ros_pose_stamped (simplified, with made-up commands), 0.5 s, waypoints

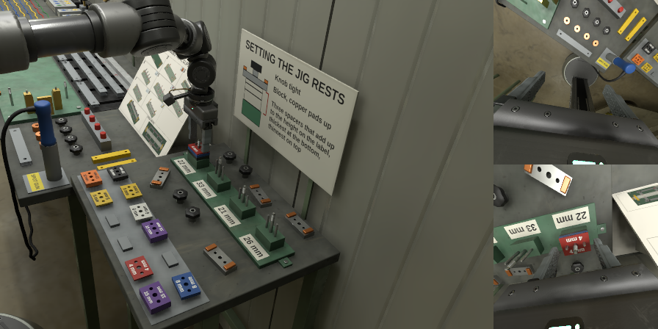R 656 -309 83, 0 0 -100, 34 94 0, 66. L 353 160 349, 0 0 -100, 0 -100 0, 110. Base. Camera -126 -1008 683, 70 48 -53, 61 -79 10
right_pose: {position: {x: 0.6562, y: -0.3086, z: 0.0826}, orientation: {x: 0.172, y: 0.985, z: 0.000, w: 0.002}}
right_gripper: {position: 0.0658}
left_pose: {position: {x: 0.3526, y: 0.1599, z: 0.3489}, orientation: {x: 1.000, y: 0.000, z: 0.000, w: 0.000}}
left_gripper: {position: 0.1100}
base: {forward: 0.0000, left: 0.0000, turn_left: 0.000}

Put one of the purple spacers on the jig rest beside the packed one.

right_pose: {position: {x: 0.5869, y: -0.3415, z: 0.1134}, orientation: {x: 0.357, y: 0.934, z: 0.000, w: 0.002}}
right_gripper: {position: 0.0498}
left_pose: {position: {x: 0.3522, y: 0.1600, z: 0.3491}, orientation: {x: 1.000, y: 0.000, z: 0.000, w: 0.000}}
